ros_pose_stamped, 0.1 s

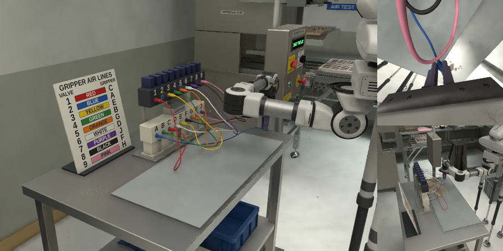R 543 -363 64, 1 -1 -100, 49 -87 1, 13. Base. Camera 346 1189 652, 32 -88 -35, -94 -34 0
pose: {position: {x: 0.5432, y: -0.3630, z: 0.0640}, orientation: {x: 0.967, y: 0.255, z: 0.001, w: 0.007}}
gripper: {position: 0.0126}
base: {forward: 0.0000, left: 0.0000, turn_left: 0.000}

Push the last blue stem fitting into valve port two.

pose: {position: {x: 0.5268, y: -0.3082, z: 0.0665}, orientation: {x: 0.941, y: 0.337, z: -0.001, w: 0.008}}
gripper: {position: 0.0000}
